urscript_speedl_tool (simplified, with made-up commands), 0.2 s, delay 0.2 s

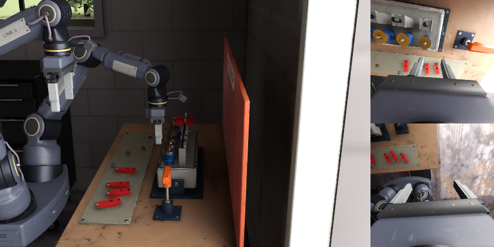R -323 301 1105, 0 100 0, -4 0 -100, 110. L -96 535 1453, 0 100 0, 0 0 -100, 45. Base. Camera 738, 0 32 95, 100 1 0

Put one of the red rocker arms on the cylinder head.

right: speedl(in_tool([0.000, 0.000, 0.000, 0.00, 0.00, 0.00]), a=5)
right: rq_move(0)
left: speedl(in_tool([-0.167, 0.107, 0.101, 0.01, 0.01, -0.22]), a=5)
left: rq_move(179)
set_base([0.000, 0.000, 0.00])
